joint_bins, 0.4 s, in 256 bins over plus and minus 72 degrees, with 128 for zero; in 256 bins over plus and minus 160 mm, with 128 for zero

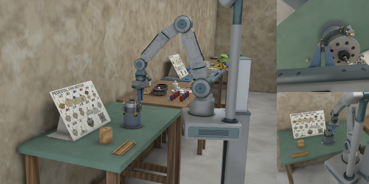R joints 20 14 6 126 -2 40 -147, 434 -100 991, 1 0 -100, 71 70 0, 10. Torso joints 548. Base. Camera 305 1854 1450, 7 -98 -21, -100 -7 1

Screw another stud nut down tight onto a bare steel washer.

120 128 119 128 132 128 176 11 128 128 128 128
